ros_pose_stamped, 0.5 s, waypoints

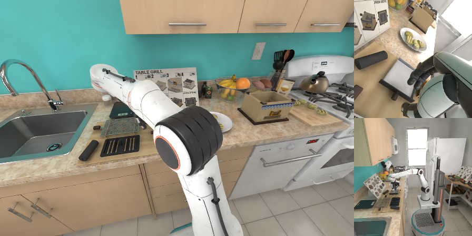R 559 108 91, -1 -2 -100, -11 -99 3, 46, tips 21 33 177, 33 100 178, 9 100 178, -14 57 94, -30 56 85. Base. Camera 25 132 505, 78 -23 -58, -29 -96 0
pose: {position: {x: 0.5588, y: 0.1081, z: 0.0915}, orientation: {x: 0.998, y: -0.057, z: -0.003, w: 0.012}}
gripper: {position: 0.0463}
thumb: {thumb_x: 0.0214, thumb_y: 0.0325, thumb_z: 0.1765}
index: {index_x: 0.0334, index_y: 0.1000, index_z: 0.1779}
middle: {middle_x: 0.0086, middle_y: 0.1004, middle_z: 0.1781}
ring: {ring_x: -0.0141, ring_y: 0.0569, ring_z: 0.0939}
little: {little_x: -0.0304, little_y: 0.0557, little_z: 0.0849}
base: {forward: 0.0000, left: 0.0000, turn_left: 0.000}

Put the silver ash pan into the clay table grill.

pose: {position: {x: 0.5808, y: 0.1005, z: 0.0438}, orientation: {x: 0.998, y: -0.066, z: -0.005, w: 0.009}}
gripper: {position: 0.0464}
thumb: {thumb_x: 0.0212, thumb_y: 0.0323, thumb_z: 0.1765}
index: {index_x: 0.0338, index_y: 0.1002, index_z: 0.1778}
middle: {middle_x: 0.0086, middle_y: 0.1006, middle_z: 0.1781}
ring: {ring_x: -0.0141, ring_y: 0.0568, ring_z: 0.0942}
little: {little_x: -0.0300, little_y: 0.0557, little_z: 0.0851}
base: {forward: 0.0001, left: 0.0001, turn_left: 0.000}
